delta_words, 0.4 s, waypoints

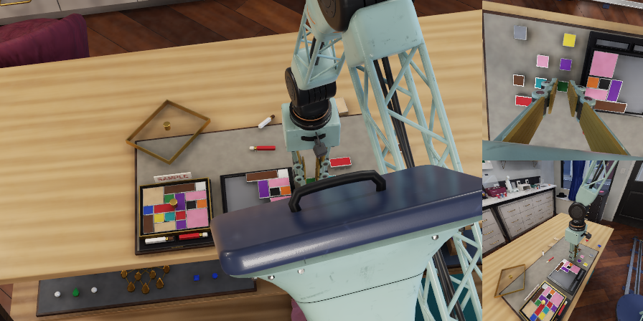R 48 1458 1013, 0 100 0, -100 0 -9, 25. Base. Camera 2301, -7 80 59, 100 8 0

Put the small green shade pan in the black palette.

R left 2 up 9 close 4 B500500500
